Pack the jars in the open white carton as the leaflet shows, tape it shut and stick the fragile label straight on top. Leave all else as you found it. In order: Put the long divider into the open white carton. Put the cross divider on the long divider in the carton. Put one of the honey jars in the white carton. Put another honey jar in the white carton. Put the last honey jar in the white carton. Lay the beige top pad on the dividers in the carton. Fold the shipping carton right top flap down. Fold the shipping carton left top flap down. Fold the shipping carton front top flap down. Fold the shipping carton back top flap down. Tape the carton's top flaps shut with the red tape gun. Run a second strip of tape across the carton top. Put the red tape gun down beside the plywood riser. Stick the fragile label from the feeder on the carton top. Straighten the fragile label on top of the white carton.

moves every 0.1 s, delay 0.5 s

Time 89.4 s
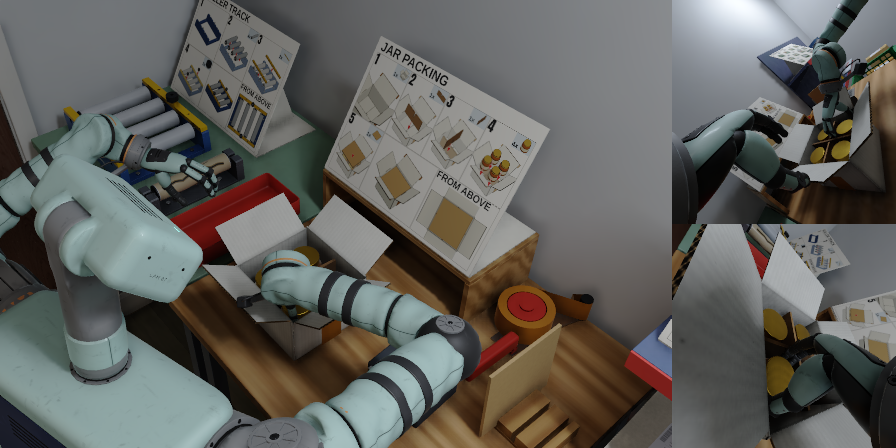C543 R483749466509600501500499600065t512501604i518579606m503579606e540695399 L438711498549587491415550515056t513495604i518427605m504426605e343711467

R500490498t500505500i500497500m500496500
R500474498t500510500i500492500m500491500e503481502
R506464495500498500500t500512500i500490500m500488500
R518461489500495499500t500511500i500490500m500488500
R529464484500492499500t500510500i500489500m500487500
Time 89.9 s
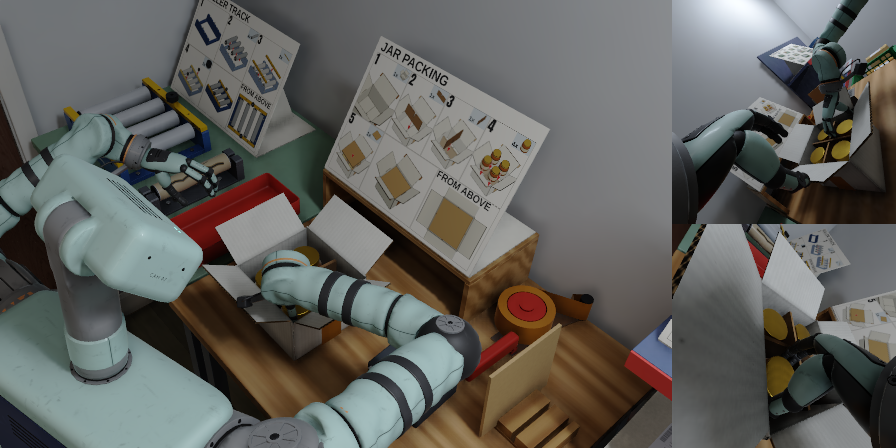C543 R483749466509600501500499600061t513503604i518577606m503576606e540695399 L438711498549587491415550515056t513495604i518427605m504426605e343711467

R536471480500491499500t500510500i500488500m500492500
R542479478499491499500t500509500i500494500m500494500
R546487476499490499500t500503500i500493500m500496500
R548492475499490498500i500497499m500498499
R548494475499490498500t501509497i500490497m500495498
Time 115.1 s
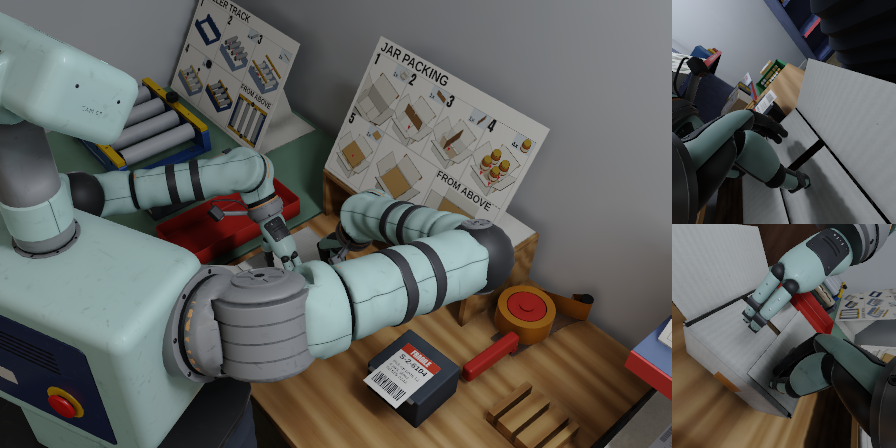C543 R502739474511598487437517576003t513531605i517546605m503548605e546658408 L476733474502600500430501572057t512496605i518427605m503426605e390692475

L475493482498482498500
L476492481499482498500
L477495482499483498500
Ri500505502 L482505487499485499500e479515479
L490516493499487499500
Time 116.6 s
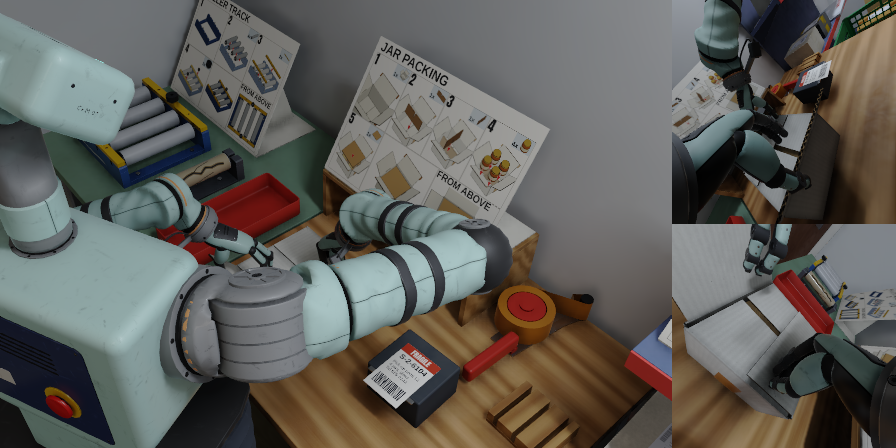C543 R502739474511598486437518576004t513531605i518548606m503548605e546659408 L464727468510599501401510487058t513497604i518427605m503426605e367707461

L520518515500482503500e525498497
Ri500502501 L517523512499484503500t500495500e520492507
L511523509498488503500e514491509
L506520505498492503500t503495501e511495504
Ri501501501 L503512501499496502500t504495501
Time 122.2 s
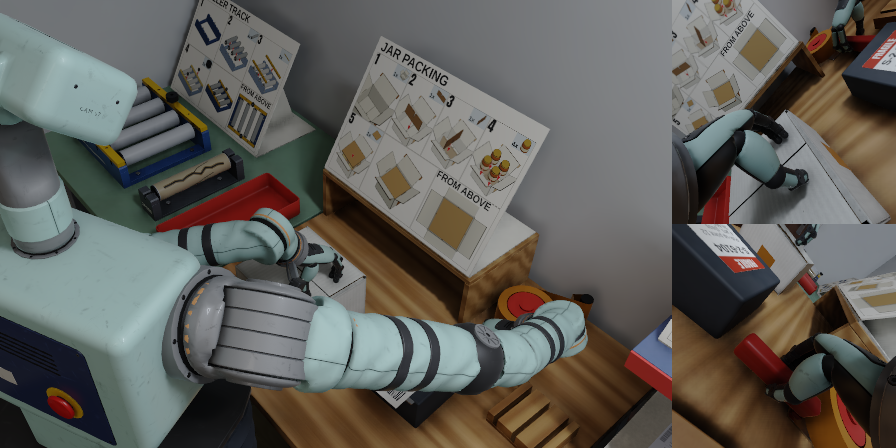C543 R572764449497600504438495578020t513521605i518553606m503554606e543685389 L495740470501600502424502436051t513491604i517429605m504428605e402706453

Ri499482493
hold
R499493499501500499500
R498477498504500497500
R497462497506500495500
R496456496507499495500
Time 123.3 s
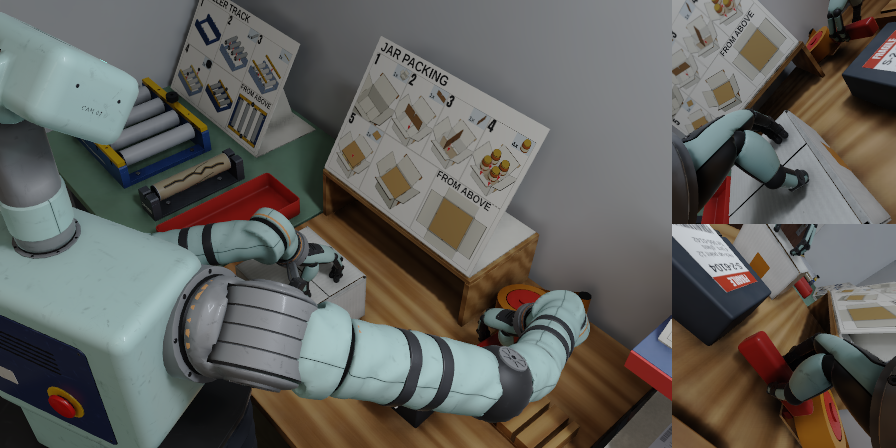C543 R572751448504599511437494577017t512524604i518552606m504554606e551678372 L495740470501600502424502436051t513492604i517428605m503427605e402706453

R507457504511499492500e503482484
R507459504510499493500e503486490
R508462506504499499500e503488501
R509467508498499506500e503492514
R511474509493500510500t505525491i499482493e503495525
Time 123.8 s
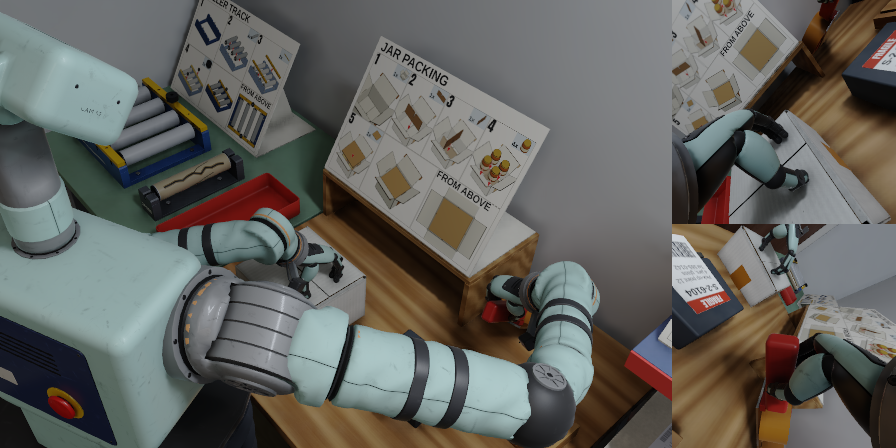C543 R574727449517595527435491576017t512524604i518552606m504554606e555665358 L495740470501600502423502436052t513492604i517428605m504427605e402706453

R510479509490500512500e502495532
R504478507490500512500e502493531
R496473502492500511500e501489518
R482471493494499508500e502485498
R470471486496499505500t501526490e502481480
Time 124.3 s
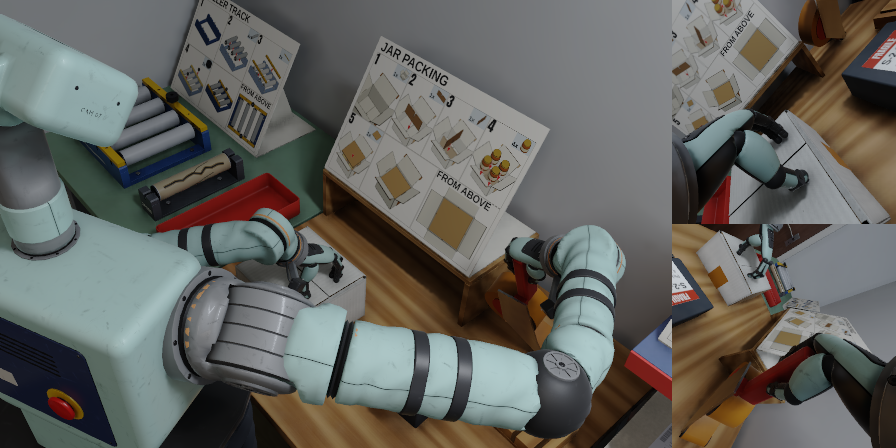C543 R580710453514595529435487575017t513523604i518552606m504554606e557659362 L495740470501600502423502436052t513492604i517428605m504427605e402706453

R465472484497499504500
R463474486498498505500
R461478493498498504500
R460482502498499503500
R458486511
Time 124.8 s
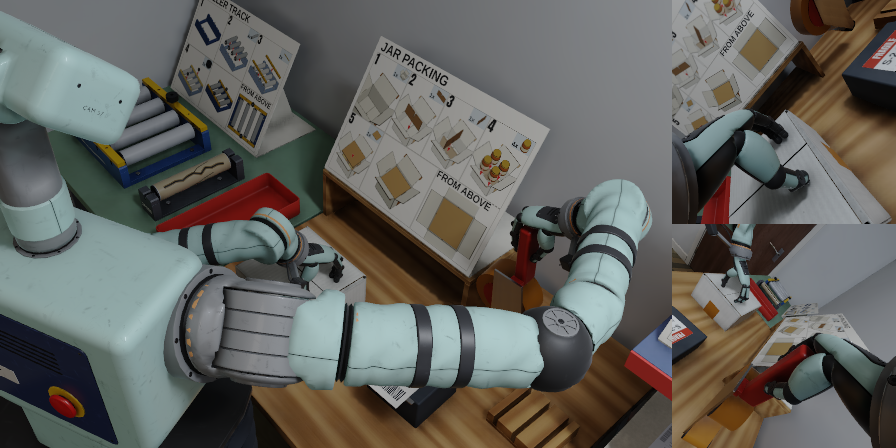C543 R575697451497599515436487576017t515523605i519551606m504553605e558651365 L495740470501600501423502436052t513493604i517428605m504427605e402706453

R457490516500500502500
R456492519
R456492519500499501500
R457491519500499501500e501500518
R461492517
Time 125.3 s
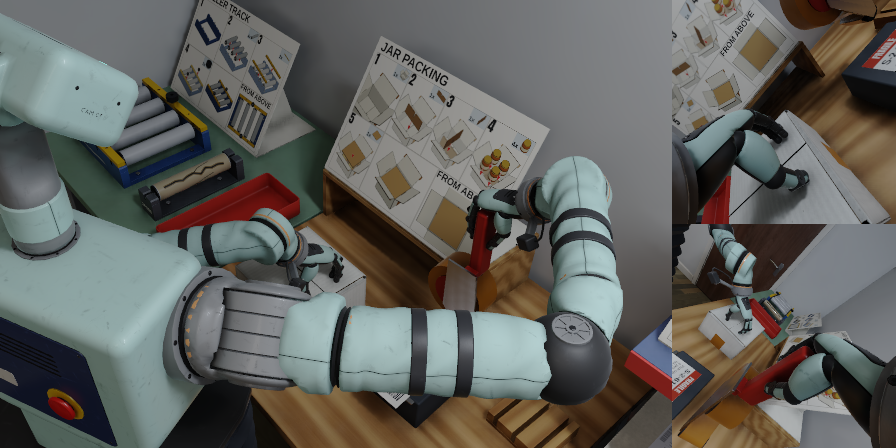C543 R554687450492599511436487576017t515523605i519551606m504553605e558644359 L495740470501600502424502436053t513492604i517428605m504427605e402706453

R476494510
hold
R498497499
hold
R497495504
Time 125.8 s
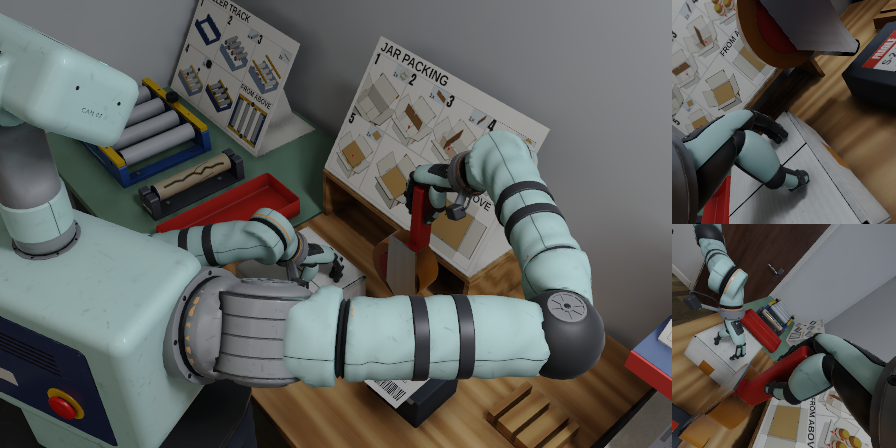C543 R531684461490599510436486575017t515523605i519551606m504553605e558645368 L495740470501600502423502436053t513492604i517428605m504427605e402707453

R493486522500500501500
R488478539
R484478546
R480481546500501500500
R474486543
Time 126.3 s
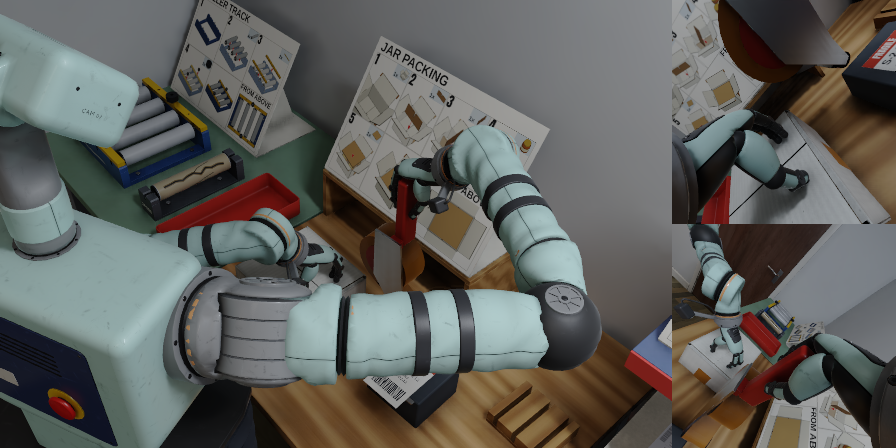C543 R529683463490599510436486575017t515523605i519551606m504553605e558645370 L495740470501600502424502436053t513492604i517428605m503427605e402707453

R470491542
R467495542501501501500
R466496541
R465497541500500501500
R465498541
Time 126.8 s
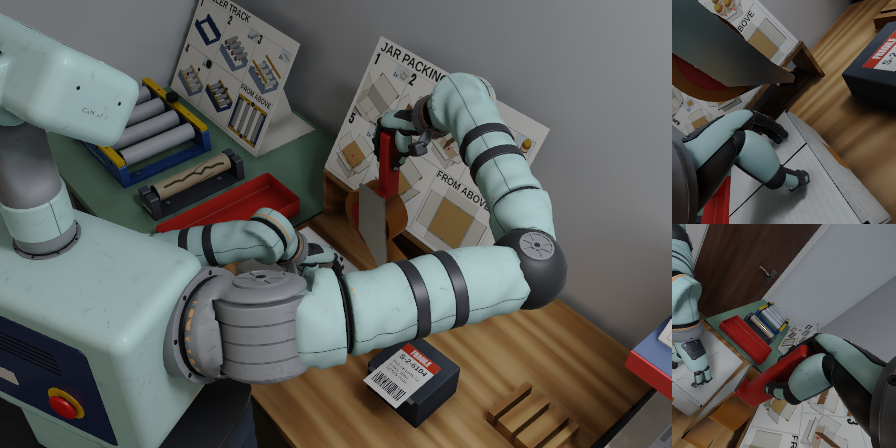C543 R520675486489599508436486576017t515523605i519551606m504553605e553646395 L495740470501600502423502436053t514493604i517428605m504427605e402707453

R464498539e464495538
R463499535501501500500
R461501526
R459504517
R458506509
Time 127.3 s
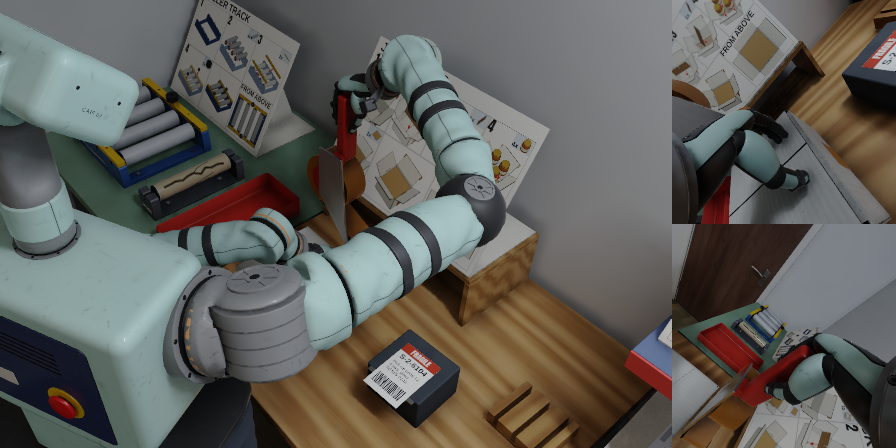C543 R502675509487599507436486576017t515523605i519551606m504553605e538646420 L495740470501600502423502436053t514493604i517428605m504427605e402707453

R458507504
R462509499
R468511495
R475513490501500500500e499504501
R481515486
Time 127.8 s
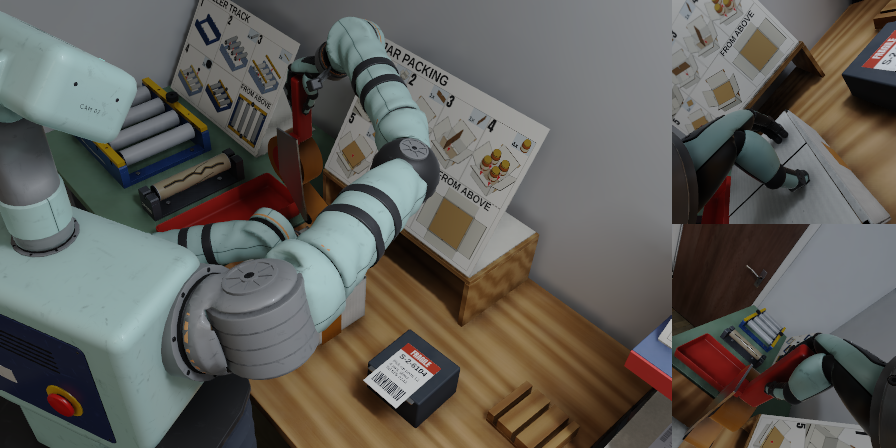C543 R481677523487599507437486576017t515523605i519551606m504553605e522645433 L495740470501600502423502436053t514493604i517428605m504427605e402706453

R486516483502500499500
R488517481
R489518481t500527490m500492497
R489516483501499499500
R493508489
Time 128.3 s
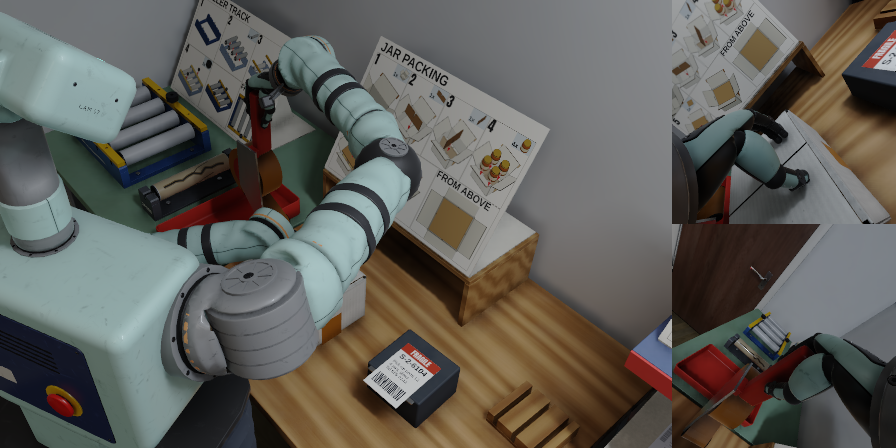C543 R465685520487599508437486576017t515523605i519551606m504553605e519648435 L495740470501600501423502436053t514492604i517428605m504427605e402706453

R498500496500500500500
hold
R499497499
R499497499499500500500t503532486i497479490m500489494
R501497497497500497500t505538481i497475487m500486493
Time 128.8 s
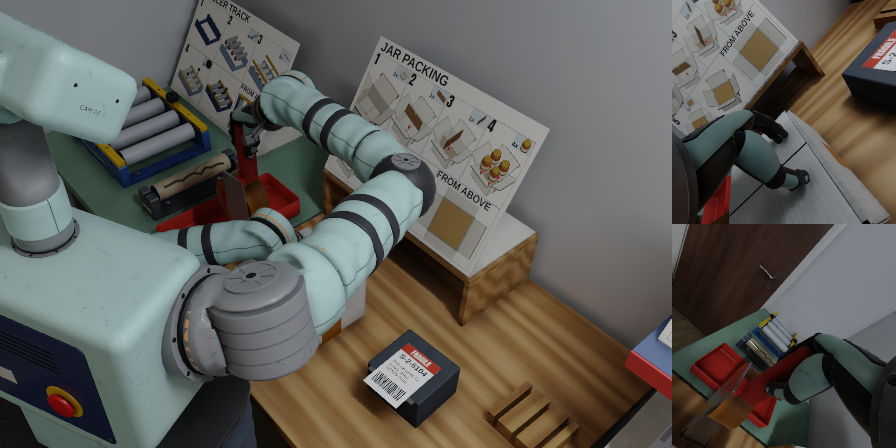C543 R460695512489599510436485575017t513523605i519551606m504553606e523651432 L495740470501600502423502436053t514492604i517427605m504427605e402706453

R503497496494500494500t505539479i497474486
R501497498490500491500t505540478i497473485m500485493
R498496501487500489500
R497496501486500488500i498473486
R497496501487500488500t505541478
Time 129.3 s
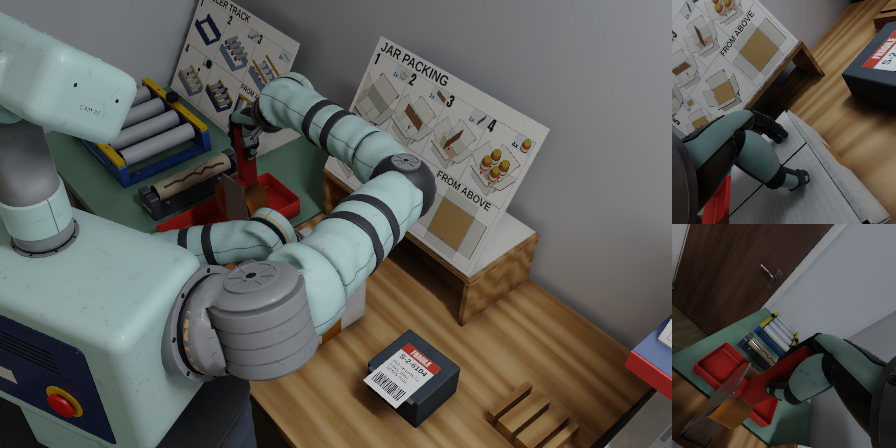C543 R460695511491599508436488576016t513523605i519551606m504553605e523650432 L495740470501600502423502436053t514492604i517428605m504427605e402706453

R498497500486500487500
R499497499487500488500i498471485
R500497498492500492500t504538480i498469484m499484493
Ri498466483m499481492
hold
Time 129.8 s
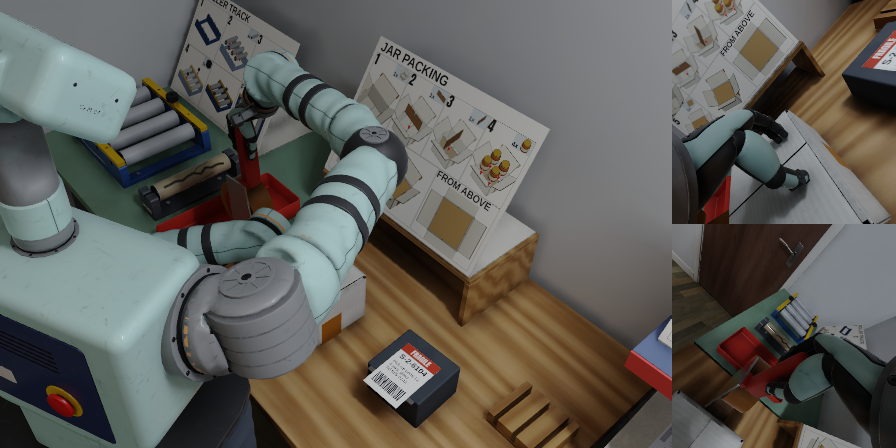C543 R460695511509598485436517575016t514524604i518552606m505553605e511643439 L495740470501600501423502436053t514492604i517428605m504427605e402706453

hold
Rt505535481i498465482
Rt503530486i499478492
hold
Rt502530486
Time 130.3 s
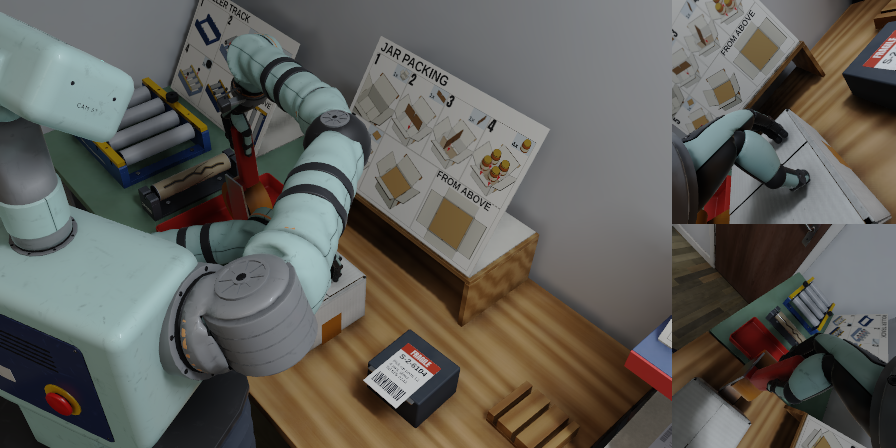C543 R460694512518595476438530573017t514526604i518555607m504556606e502641442 L494740470501600501424502436053t514493604i517428605m504427605e402706453

hold
Rt501530486
hold
hold
hold
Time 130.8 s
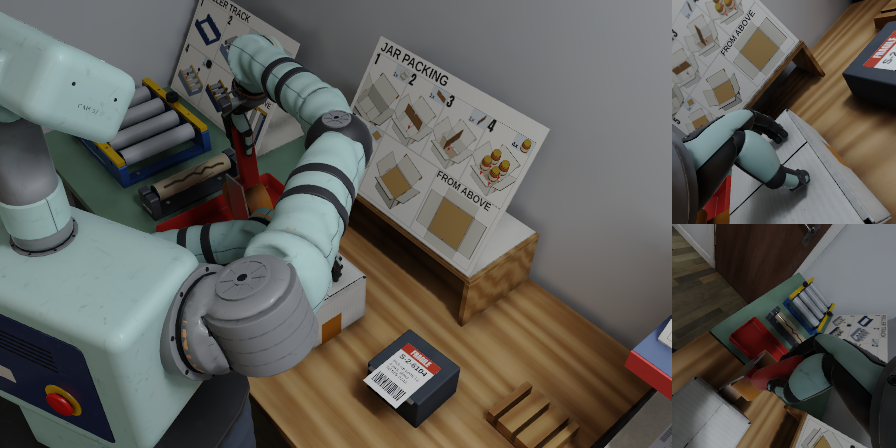C543 R460694511518595476438530573017t514526604i517556607m504556606e502641442 L494740470501600501424502436053t514493604i517428605m504427605e402706453

R504494494497496498500
R507489491496493498500
R508487489497495499500
R508487488499497499500
R510487488500499499500
R510487488500500500500
R510489487500500501500
R511490486500500501500e516493492
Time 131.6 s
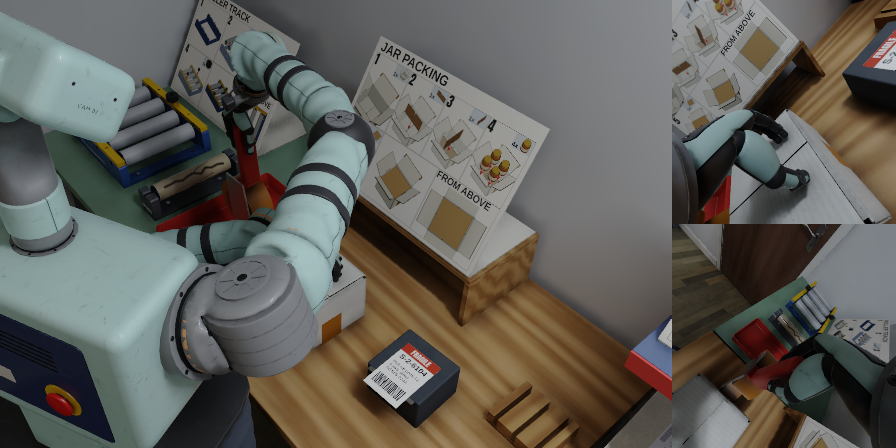C543 R461692510519595477434530569018t513527604i517557607m503557606e506640441 L494740470501600501424502436053t514493604i517428605m504427605e402706453

R511491485501500501500e517494491
R512492485502500502500e519498489
R512493485502500503500e519499488
R512494485502500503500
R511495486503500503500
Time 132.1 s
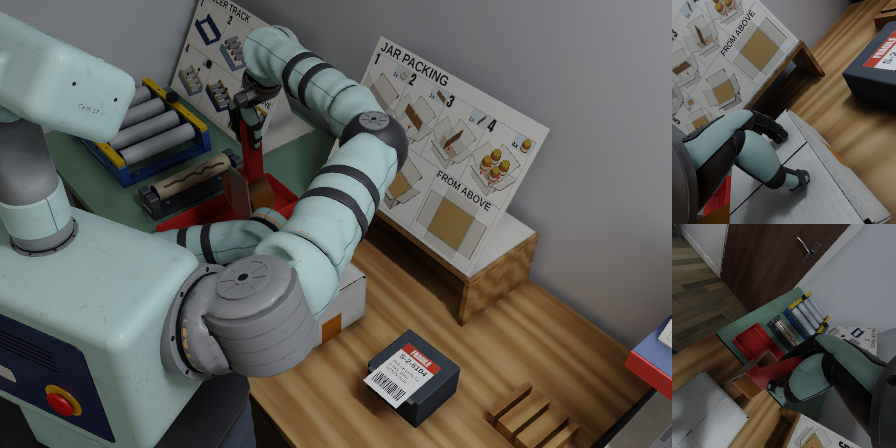C543 R465686505513598484431521569018t514527604i517558607m503557606e518638435 L494740470501600501424502436053t514493604i517428605m504427605e402706453

R511496487503500503500
R511496487503499504500
R510496487504499504500
R510496487504500504500
R510497487504500504500
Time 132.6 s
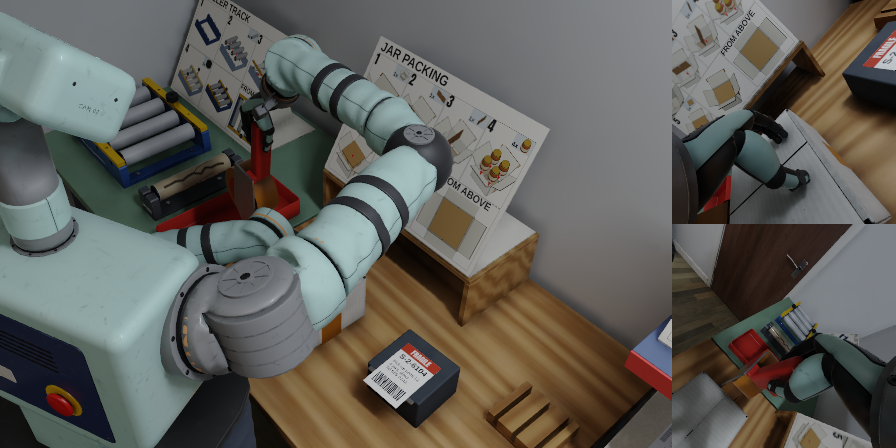C543 R470683499504600494430507571018t514527604i517558607m503557606e531639427 L494740470501600501424502436053t514493604i517428605m503427605e402706453

R510497487504500504500
R509498487504500504500
R509498488504500505500
R509498488504499505500
R508498488504499504500
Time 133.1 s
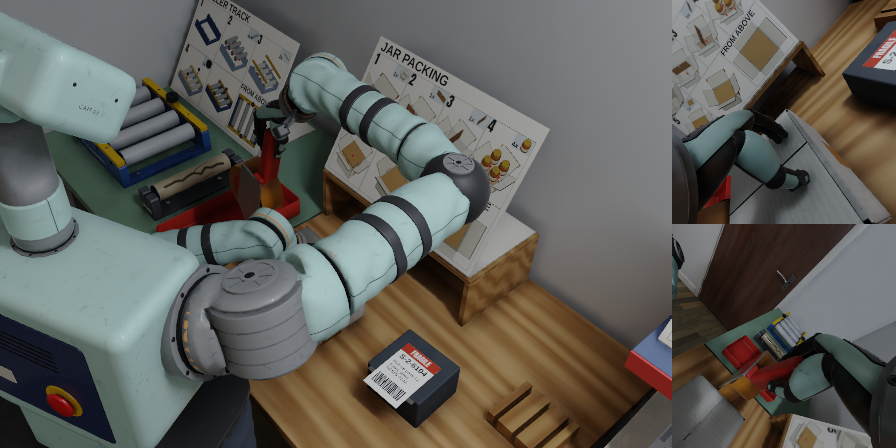C543 R475681493494600505430492571017t514526604i517556607m503555606e541643417 L494740470501600502424502436053t514493604i517428605m503427605e402706453

R508498488504500504500
R509499488503500503500
R509499488502500502500
R509499487502500501500
R508500487501500501500 Lt500502501i500499500m500499500
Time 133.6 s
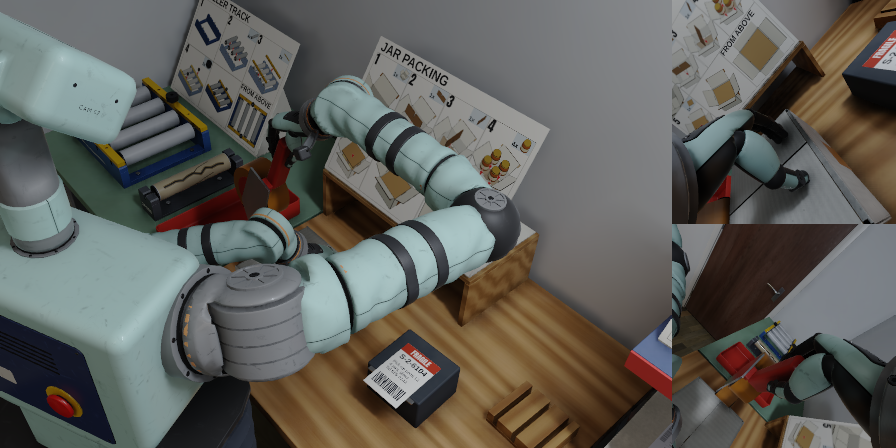C543 R480681487484598515431479569017t514526604i517555607m504554606e548648406 L495740470501600501424501436053t513493604i517428605m503427605e402706453

R508501489 Lt500503501
R504500493500500500500
Lt500504500
Lt500504500
L499499500500500500500
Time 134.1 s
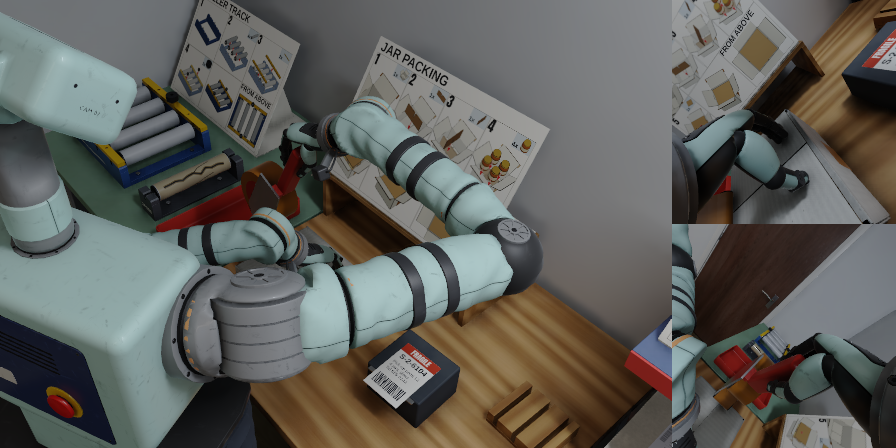C543 R486681481480596521432471567016t513526604i517555607m504554606e553651397 L495740470500600501423501436053t513493604i517428605m503427605e402706453

Lt500505500
L498498499
hold
Lt500499500
Rt503524491i500484495m500488495 Lt500498500
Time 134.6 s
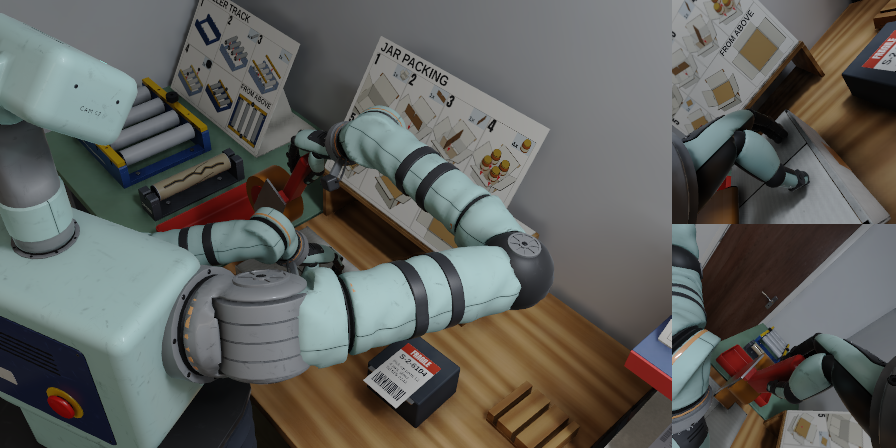C543 R488682479479596521432470567016t513526604i517555607m504554606e553651394 L495740470500600501424501436054t513493605i517427605m503426605e403706453

Rt501514496i500485495m500494497 L494493496499500501500
Rt502525490i500477491m500490495 L487485490497500503500
Rt503533485i499472488m501487494 L481484485495500506500t500499500e497502500
L477489482492500510500e497497507
Ri497474488 L474493480489500513500e498495509
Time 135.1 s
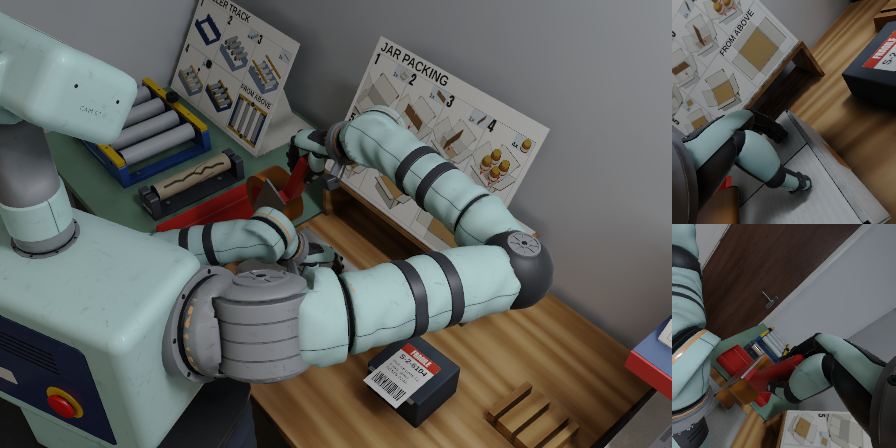C543 R488682479479596521432470567017t513526604i517555607m504554606e553651394 L495740470500600501424501436058t513497605i517427605m503426605e403706453

L474494480489500513500e499493511
R502499496500500500500 L476496482490500512500e499493511
R507500492499500501500 L479499485491500511500e499494511
R509501490499501501500 L487503490494500507500e499496507
R510501490499501502500 L494508496
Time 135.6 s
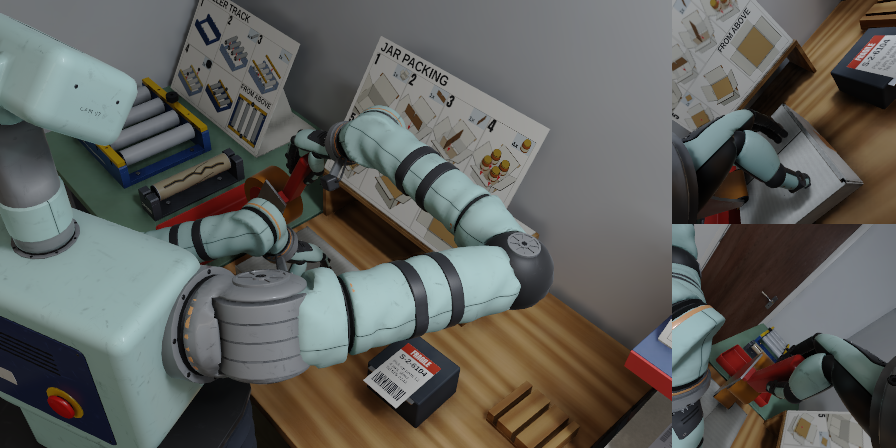C543 R488682479479595521432470567017t514525604i520554607m504554606e553651394 L486734463489599491424486436056t513495605i517427605m503426605e400706454

R510500490 L498507499
R510501490498500501500 L498503500
R509501490498501502500
R510501490
R510501489499500501500
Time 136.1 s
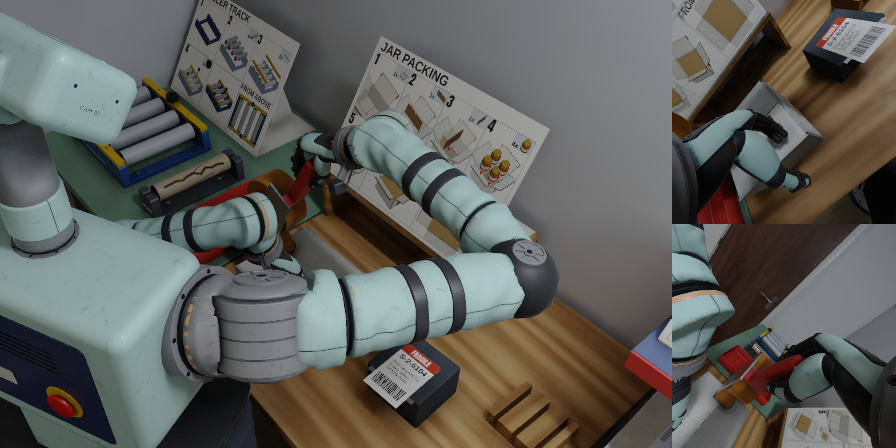C543 R491682476477595521434469568017t514525604i520554607m504554606e555651389 L475735455473593477429464440056t513495605i517427605m503426605e399705458

R510501488
R510501486499500500500
R510501485t505533484i496474488 L499499499
R510501485500500500500
R510500485
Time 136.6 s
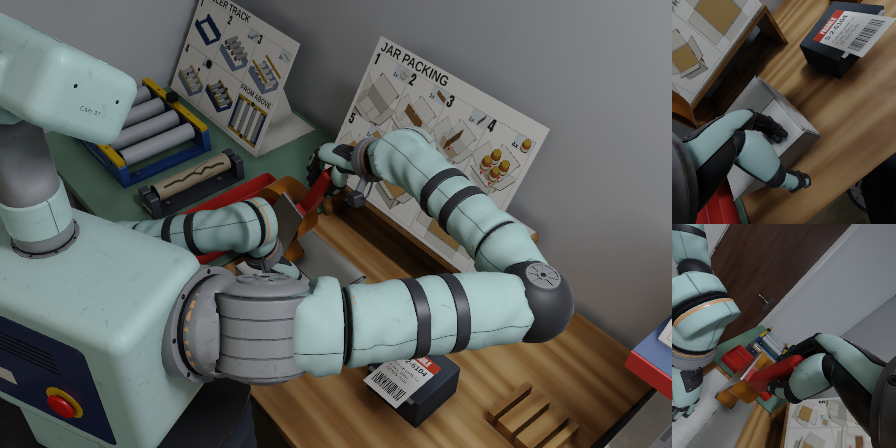C543 R498683469473594520436466569017t513525604i520554607m504555606e557652380 L475737455472593477429464440056t513495605i517427605m503426605e398705458

R510500485
R510500485499500499500
R511500485500500500500
R511501485t506533485i497473488
R510501485
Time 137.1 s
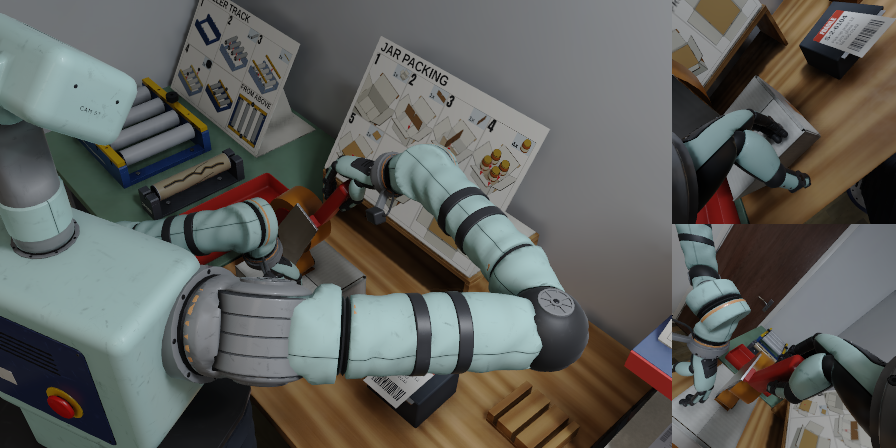C543 R504683462471593522437464569017t513525604i520554607m504555606e558651370 L475737454472593477429464440056t513495605i517427605m503426605e398705458

R510500485
R508500487500500500500
R506500490t506533484i501473489
R506500491
R505500492
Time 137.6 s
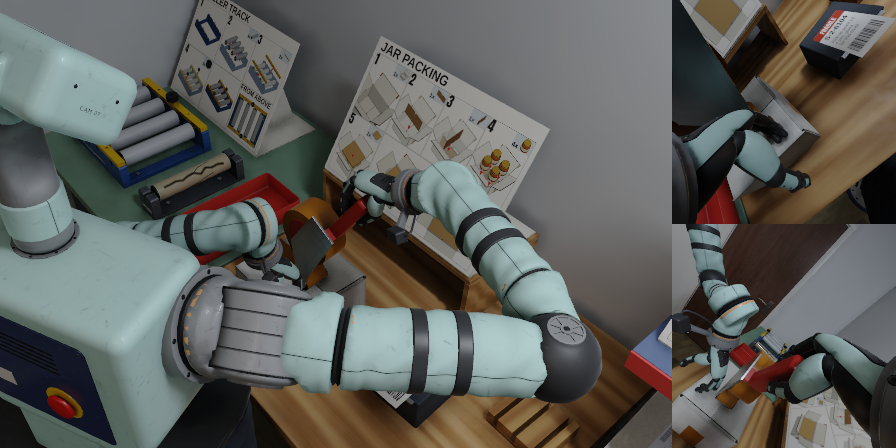C543 R510684454470593523437463568017t513525604i518554607m504555606e558649359 L475737455472593477429464440056t513495605i517427605m503426605e398705458

R503500494
hold
hold
R497497500498499497500 L498501502
R495496501498498495500 L497503503
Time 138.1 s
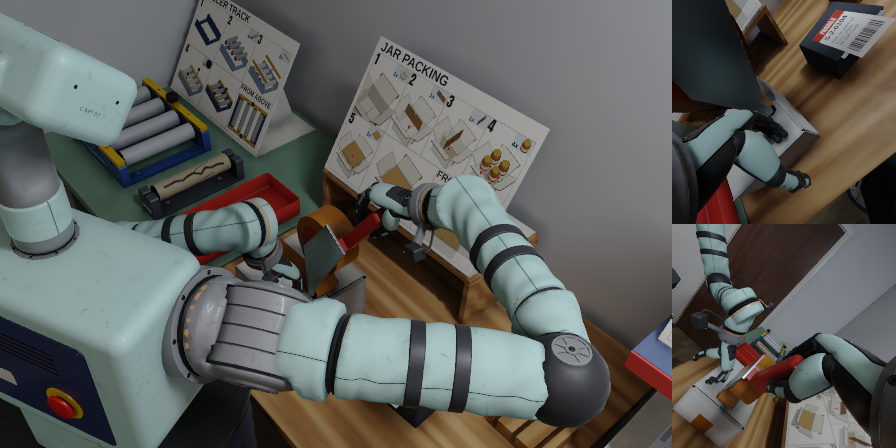C543 R515684449470592524437462568017t514526604i515555607m503555606e557647353 L475737455472593477429464440056t513495605i517427605m503426605e398705458

L497502503i500499500
hold
R498499500498500499500 Li499497500m500500501
Rt504532484i502473488m501487495
R499499500 Li499496500
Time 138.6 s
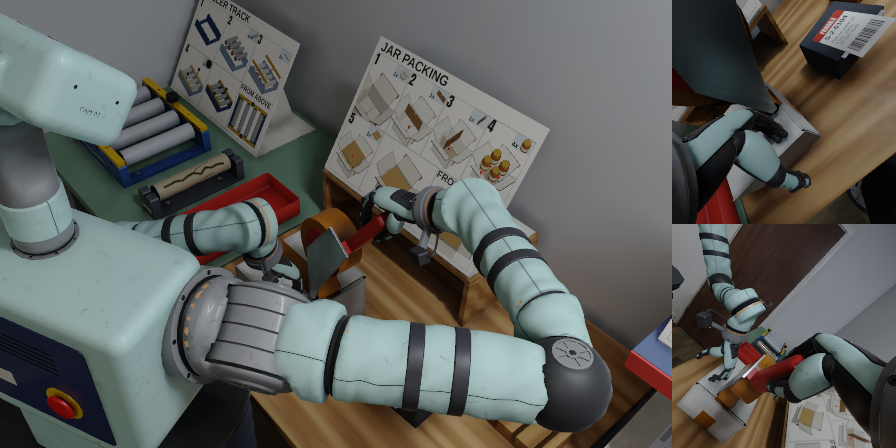C543 R516684448471593523436463568016t514526604i515555607m503555606e557646353 L475737455472593477429464440056t513495605i518428605m503426605e398705458

R499499500499500500500t503531485
R498499499501501503500t503530486i501474489m500488495 Li499495501m499499501
R497499499503503506500t503529487i501475490m500488496
R496500499505504507500m500489496 Li499494500m499498501
R496499499505504508500t502528488i501476491
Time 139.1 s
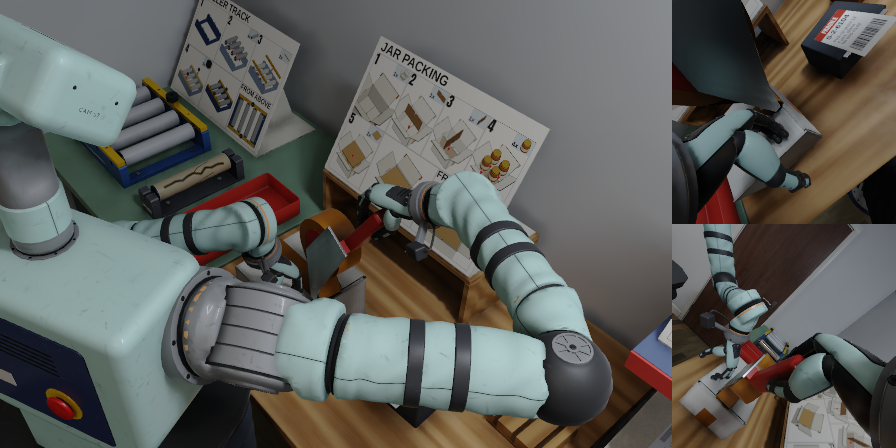C543 R515683448473594522435465567016t514526604i515555607m504555606e557646354 L475737456473594477428465440055t513495605i518429605m504427605e398705458

R499496501505502508500i503477491e497519493 Lm500498500
R502495502505500507500e497524493 Li500493499
R506497498502499504500e497518493
R510500493e496514493 Lm500498500
R510506491499499500500t501527489e495516491 Li500493499
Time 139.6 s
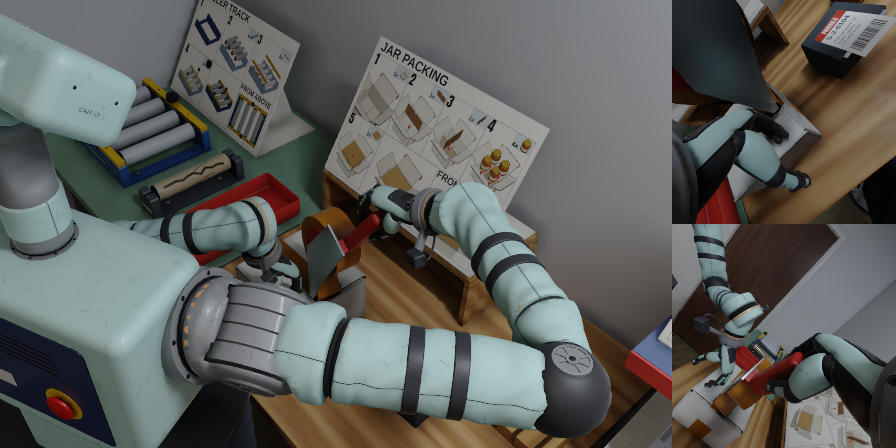C543 R514683448465589529442455568016t516526604i513555606m503553606e556649350 L475737455473594477428465440055t513495605i518428606m503427606e398705459

R509512491500499501500e494521492 Li500492499
R505512495504499505500e491532493
R500509499509500508500i497480492m500490496e486543495 L498502500m499497500
R499504499512500510500t504529488e480550494
R500501498513500511500e476550496 Li500492500
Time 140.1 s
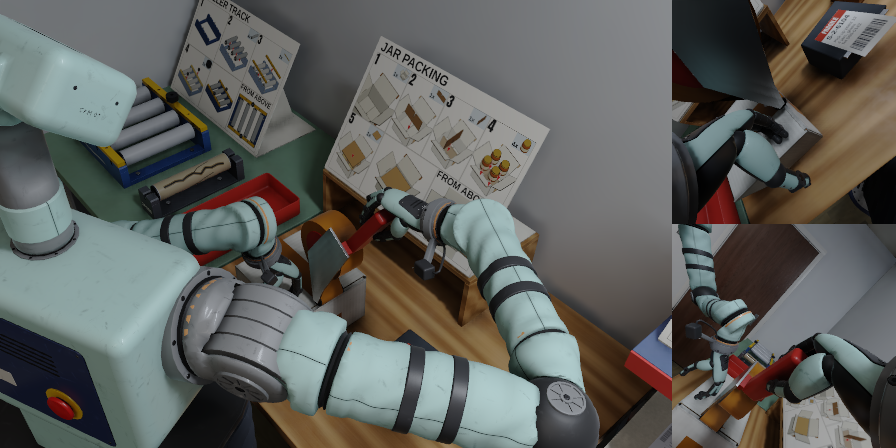C543 R517683446458585533446448566016t514526604i519554607m504554606e554659346 L475737456473594477428465440055t513495605i518428605m504427605e397704458

R502501495512500510500t505529488e476542497
R504501494510500508500e477535498
R504502494509500507500i499483493m501493496e477532500 Lm500498500
R503502494508500507500e478528502 Li500492499
R501500497505500506500i498485494m501495497 Li500491499m501499500
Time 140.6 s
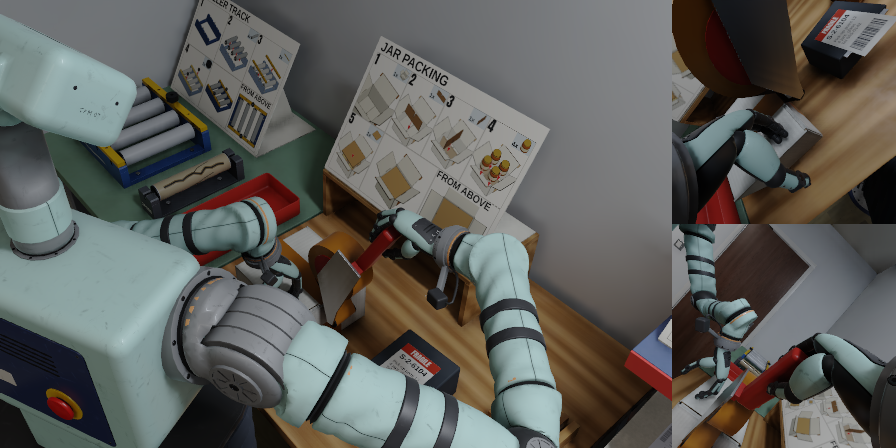C543 R520689444448574543452434557016t512524605i518552606m503554606e546681343 L475737456473594477428465440056t513495605i518427605m503426605e398705459

hold
R498498502503499502500
Lm500500501
R497497501t505533487i501486495m500497499
R498497500503500503500t505536485i501484494m500496498
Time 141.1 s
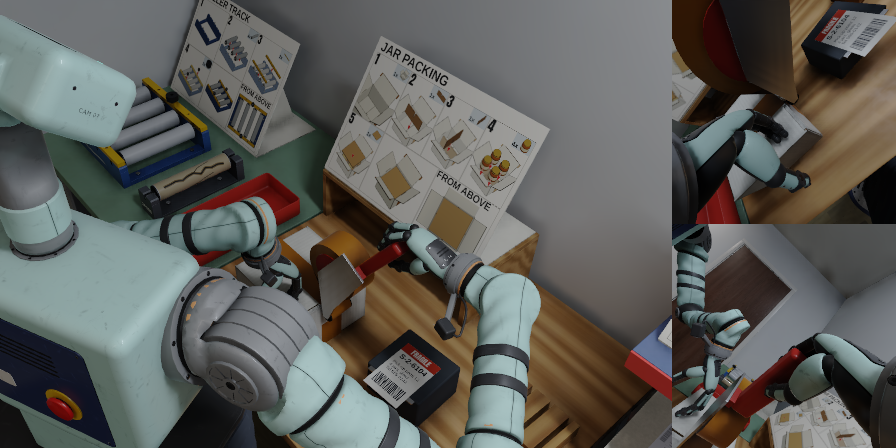C543 R522690441441561553461421547018t512520605i519549605m504551605e536695342 L475737455473594477428465440056t513495605i518427605m503425605e397705459

R505503494507499506500t505538483i500482493m500495498e486516502
R511509487511498509500t505539483i498481492e476526504
R511510486512498510500e473528507 Li500491499
R508508489512499509500t505539482e469530515 Lm500500501
R505505492510499508500i492481491m499493497e468529522
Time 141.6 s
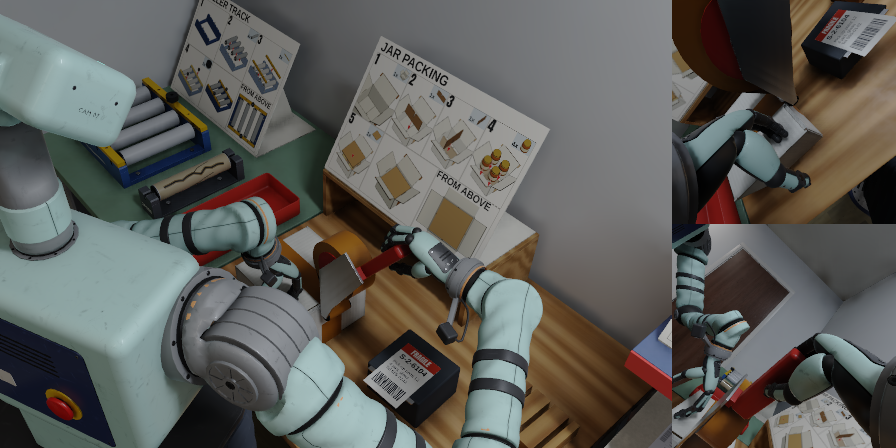C543 R522691441440560553461421547018t514520605i517550605m504551605e536695342 L475737456473594478428465440056t513495605i518427605m504426605e397705459

R502504496507499507500t510540482m499489495e472524523 Li500491499
R500502499505500505500e483514516 Lm500501500
Rt514540482i497485493
hold
Li500493499
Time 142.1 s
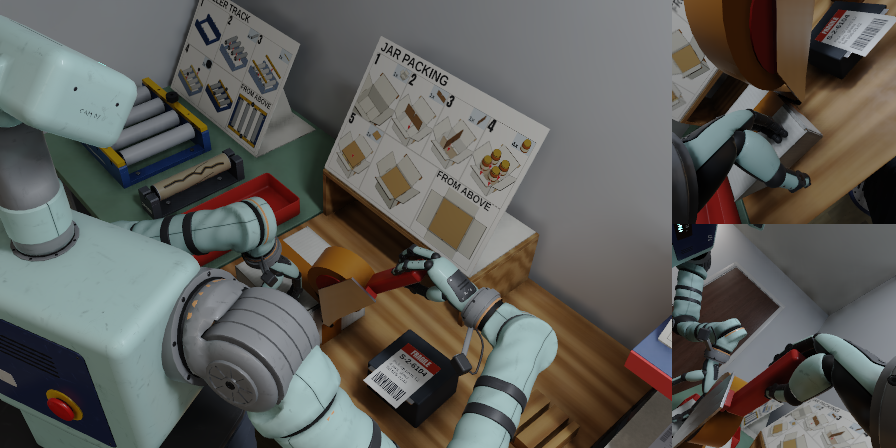C543 R528696434434544560470411533018t509520605i525546605m505554607e522709347 L475737456473594478428465440057t513495605i518426605m503426606e397705459

Rt514541481i493483491
R497500503
R497503505
R498505505t512541481i498484493 Li500494500
R498505504i499485494m500494497
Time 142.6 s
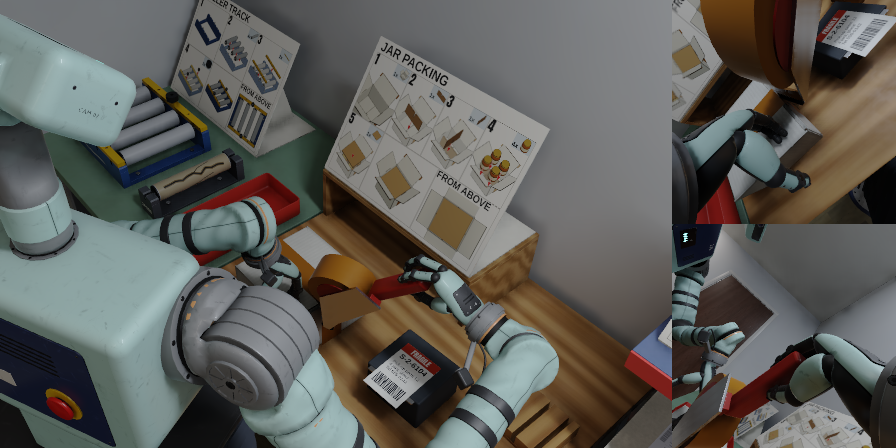C543 R529697433432540562473409530018t509519605i524545604m504553606e518712350 L475737456473594478428465440057t513495605i518425605m503427606e397705459

R499505504i498483493m500497498 Lm500499499
R499505503t502542481i496481491 Li500494500
R499505503i500485494m500498499
R498505503t498541482i502487495e495504508 Li500495500
R498502503 Lm500500501
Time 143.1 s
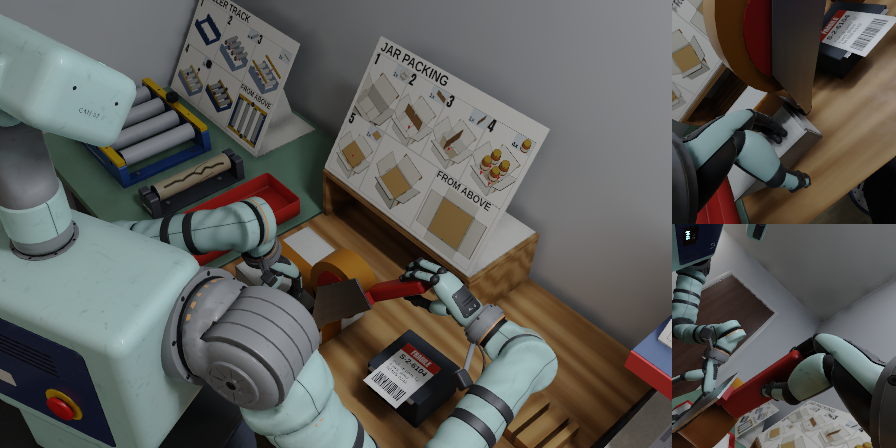C543 R530700434432540562473409530018t521518606i521548605m504548604e518712351 L475737456473594478428465440057t513495605i518425605m503427606e397705459

Rt497541482m501499500
Rt496541482i500485494
hold
R498496502
R500494504t498541482m500497499
